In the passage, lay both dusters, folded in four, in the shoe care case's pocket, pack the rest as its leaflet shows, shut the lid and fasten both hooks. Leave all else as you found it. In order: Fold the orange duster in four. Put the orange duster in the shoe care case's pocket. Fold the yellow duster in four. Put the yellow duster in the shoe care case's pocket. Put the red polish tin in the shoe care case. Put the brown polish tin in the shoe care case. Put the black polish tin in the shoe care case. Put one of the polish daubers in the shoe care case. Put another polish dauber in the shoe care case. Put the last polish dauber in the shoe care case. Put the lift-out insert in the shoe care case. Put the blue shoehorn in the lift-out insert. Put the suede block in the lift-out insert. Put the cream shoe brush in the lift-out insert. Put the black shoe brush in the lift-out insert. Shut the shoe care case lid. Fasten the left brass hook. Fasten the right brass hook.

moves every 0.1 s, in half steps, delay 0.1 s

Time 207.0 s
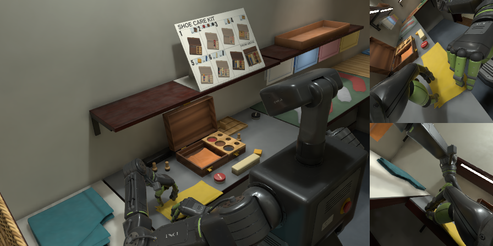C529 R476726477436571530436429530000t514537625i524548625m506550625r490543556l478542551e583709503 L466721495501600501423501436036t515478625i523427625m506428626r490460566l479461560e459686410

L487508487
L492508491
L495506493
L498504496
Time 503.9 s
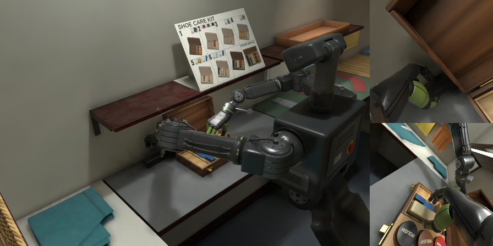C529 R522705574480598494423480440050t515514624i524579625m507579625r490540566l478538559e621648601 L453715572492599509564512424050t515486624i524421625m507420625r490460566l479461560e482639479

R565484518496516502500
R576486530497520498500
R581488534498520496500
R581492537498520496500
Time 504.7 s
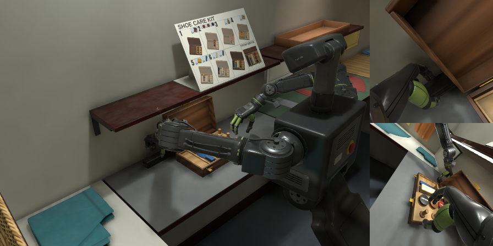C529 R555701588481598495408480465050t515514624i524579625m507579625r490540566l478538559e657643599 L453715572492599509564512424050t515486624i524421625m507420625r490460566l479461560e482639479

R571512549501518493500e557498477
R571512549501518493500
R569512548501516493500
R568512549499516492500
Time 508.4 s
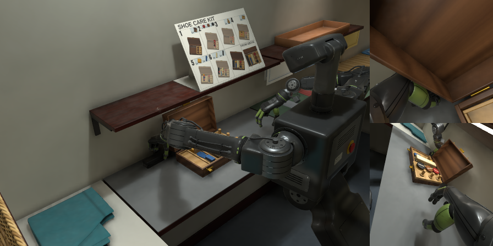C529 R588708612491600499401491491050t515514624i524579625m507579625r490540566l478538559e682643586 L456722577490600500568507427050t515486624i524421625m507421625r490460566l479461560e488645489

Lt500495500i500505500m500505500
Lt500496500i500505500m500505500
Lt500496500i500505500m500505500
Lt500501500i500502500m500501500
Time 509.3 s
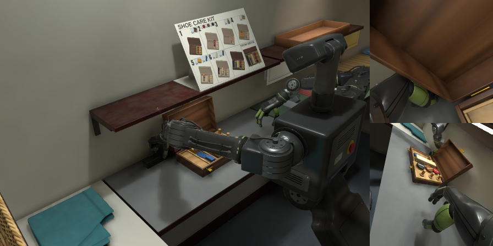C529 R588708612491600499401491491050t515514624i524579625m507579625r490540566l478538559e682643586 L456722577490600500568507427035t515478624i523428625m506428625r490460563l479461557e488645489

Ll500500498
Lr500500497l500500498
hold
Li499510498r500499497l500499498
hold
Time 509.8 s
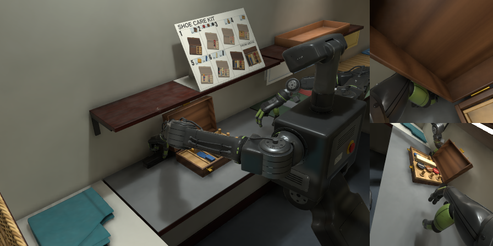C529 R588708612491600499401491491050t515514624i524579625m507579625r490540566l478538559e682643586 L456722577490600500568507427035t515478624i524429625m506428625r490460559l479460553e488645489

hold
Lt501481495r500499499l500499499
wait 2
Lr499499499l500499499
L499496494
L495494491
L490494487e497494498
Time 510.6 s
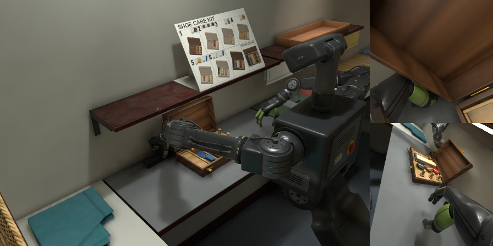C529 R588708612491600499401491491050t515514624i524579625m507579625r490540566l478538559e682643586 L456722577490600500568507427035t515478624i524429625m506428625r490458556l478458551e488644489

L485496483e497490495
L481496479e493498489
L480494477e490500487
L481492472
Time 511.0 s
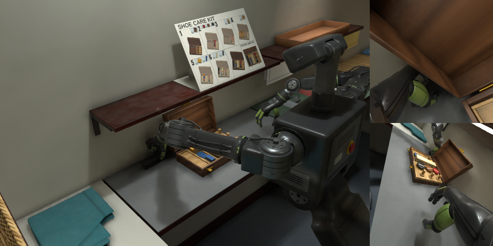C529 R588708612491600499401491491050t515514624i524579625m507579625r490540566l478538559e682644586 L452721574490600500568507427035t515478624i524429625m506428625r489458556l478458551e487643487

L489488468502502501500
L495484465503504502500
L499482463505506504500
L502482463505506504500
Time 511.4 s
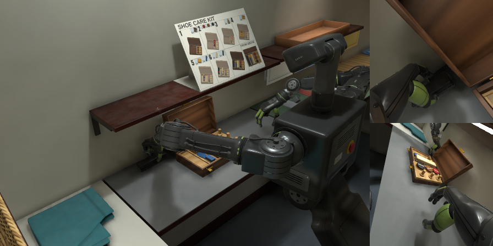C529 R588708612491600499401491491050t515514624i524579625m507579625r490540566l478538559e682643586 L450719568489599502566509426035t515478624i524429625m506428625r489458556l478458551e483641480

L502486471503504502500
L501490480
hold
L501496496
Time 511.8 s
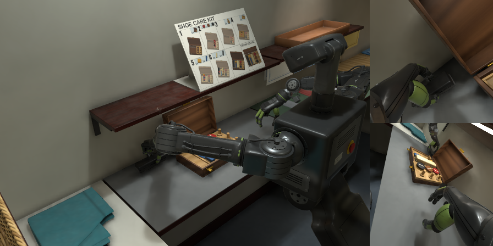C529 R588708612491600499401491491050t515514624i524579625m507579625r490540566l478538559e682643586 L450717562487599505564512424035t515478624i524429625m506428625r489458556l478458551e480638473

hold
hold
L505496491502504501500
L509496482502510501500
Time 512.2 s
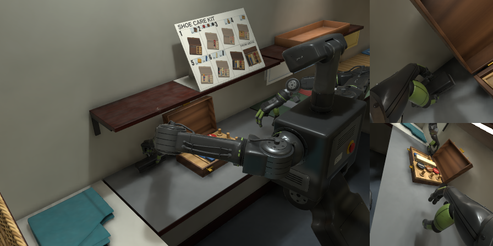C529 R588708612491600499401491491050t515514624i524579625m507579625r490540566l478538559e682643586 L450717562487599505564512424035t515478624i524429625m506428625r489458556l478458551e480638473

L514494470502518501500
L521492461502524501500
L526492454503528502500
L529492454504530501500e489500437
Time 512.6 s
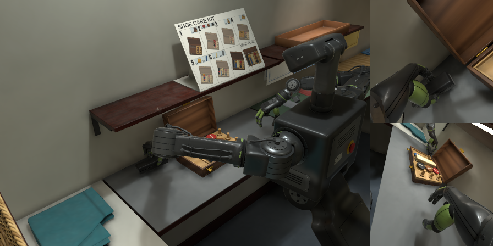C529 R588708612491600499401491491050t515514624i524579625m507579625r490540566l478538559e682643586 L453716556487599507554513417035t515478624i524429625m506428625r489458556l478458551e478637464

L528492456503530500500e492498443
L528490456503530500500
L526490462504530501500
L524492470504532501500e501488467
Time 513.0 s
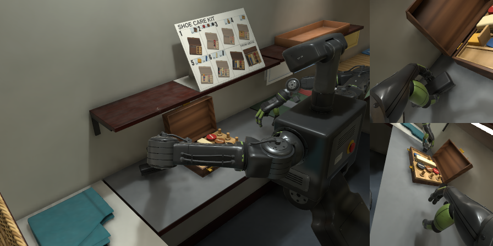C529 R588708612491600499401491491050t515514624i524579625m507579625r490540566l478538559e682643586 L459714547488598513533516407035t515478624i524429625m506428625r489458556l478458551e476636451

L523492478503532500500e502482481
L520490485503530500500e504470495
L516488490503524500500e500496490
L515492491503522500500e497528478
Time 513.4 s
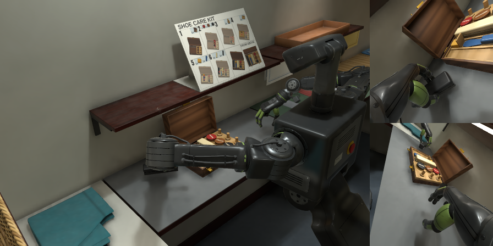C529 R588708611491600499401491491050t515514624i524579625m507579625r490540566l478538559e682644586 L464712542492598519510520402035t515478624i524429625m506428625r489458556l478458551e476632445

L516496490501522498500
L517492488503526500500
L521490486504530498500
L521490486504530498500
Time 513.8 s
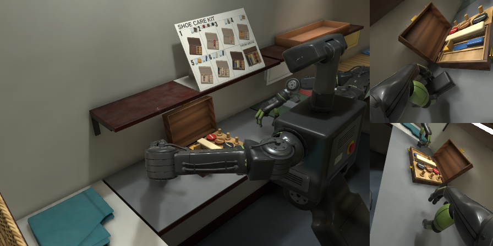C529 R588708612491600499401491491050t515514624i524579625m507579625r490540566l478538559e682644586 L468711541495598522494521403035t515478624i524429625m506428625r489458556l478458551e476639439

L520488488506530499500
L520490488506532499500
L522490489506532499500
L523490493503530500500
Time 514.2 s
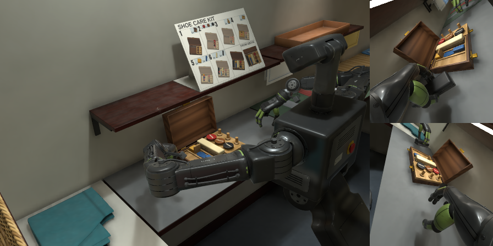C529 R588708612491600499401491491050t515514624i524579625m507579625r490540566l478538559e682644586 L472709539502597526471525408035t515478624i524429625m506428625r489458556l478458551e476648435

L527490501503530500500
L534492515503530500500e498508529
L538494526500528500500e496504543
L545494533499526502500t500481496r500499499e496504553
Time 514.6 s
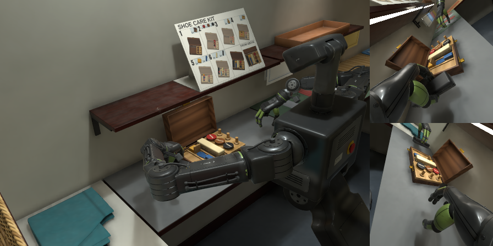C529 R588708611491600499401491491050t515514624i524579625m507579625r490540566l478538559e682643586 L478707539508596527451527417035t515478624i524429625m506428625r489458556l478458551e476651438

L547496537499526502500e498504557
L545496536499526502500e500502561
L544496535499524502500
L539498531498518503500
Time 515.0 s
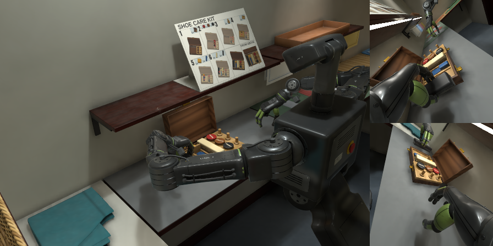C529 R588708612491600499401491491050t515514624i524579625m507579625r490540566l478538559e682643586 L488707547512596524435526429035t514479624i524429625m506428625r490457556l478458551e476651450

L533500529496512505500
L527502524495506506500
L522504520494502508500
L516506515494502508500
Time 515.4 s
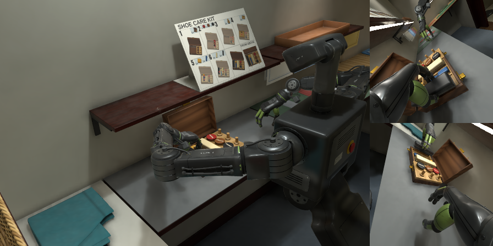C529 R588708612491600499401491491050t515514624i524579625m507579625r490540566l478538559e682643586 L496707554511597519427522435035t514479624i524429625m506428625r490457556l478458551e477651459

L510506510495502506500t502480495
L505506507496500505500
L503504502498500503500
hold
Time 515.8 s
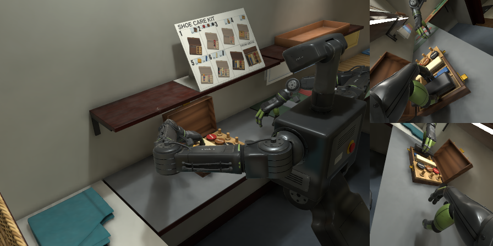C529 R588708612491600499401491491050t515514624i524579625m507579625r490540566l478538559e682643586 L498709557507599515426515435035t514479624i524429625m506428625r490457556l478458551e478650464

hold
hold
L500498497500498503500
L501500498499498504500
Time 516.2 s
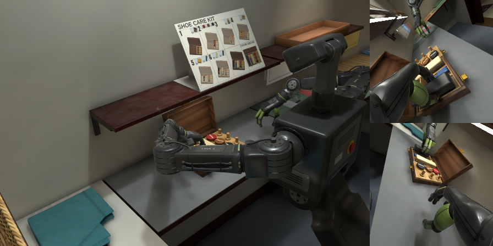C529 R588708612491600499401491491050t515514624i524579625m507579625r490540566l478538559e682643586 L498710557506599514425514435035t514479624i524429625m506428625r490457556l478458551e478650465

L504500498498498503500
L504500498498498503500t503480495
L502502497498496506500e499486507
L504502498498496506500
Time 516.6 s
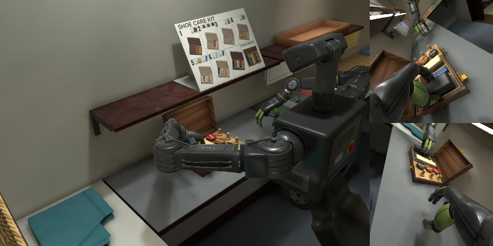C529 R588708612491600499401491491050t515514624i524579625m507579625r490540566l478538559e682643586 L499711557503599513426510433035t514479624i524429625m506428625r490457556l478458551e478649465

L504500498498498503500
L501498498499498502500
hold
hold
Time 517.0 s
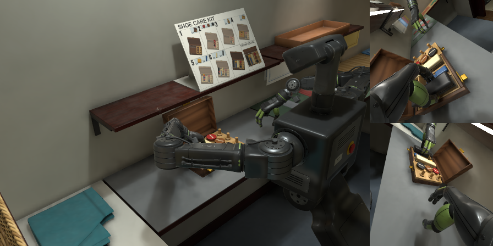C529 R588708612491600499401491491050t515514624i524579625m507579625r490540566l478538559e682644586 L499711558500599511427508432035t515479624i524429625m506428625r490457556l478458551e478647466

L500500497
L501500498500502500500
L501502498
L501502498500502500500
L500504497
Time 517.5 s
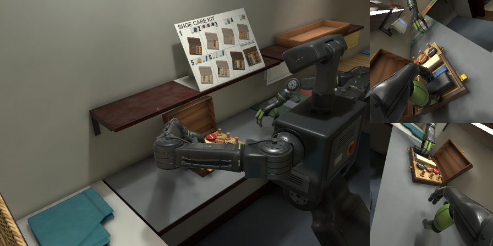C529 R588708612491600499401491491050t515514624i524579625m507579625r490540566l478538559e682644586 L499712558500599511427508432035t515479624i524429625m506428625r490457556l478458551e478647467

L500504497
L501506496
L501504496
L500504497
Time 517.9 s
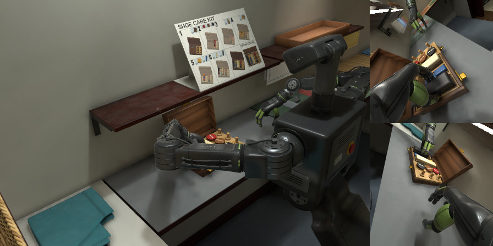C529 R588708612491600499401491491050t515514624i524579625m507579625r490540566l478538559e682644586 L499713558500599511426507433035t515479624i524429625m506428625r490457556l478458551e478648467

hold
hold
L500504497
hold
hold
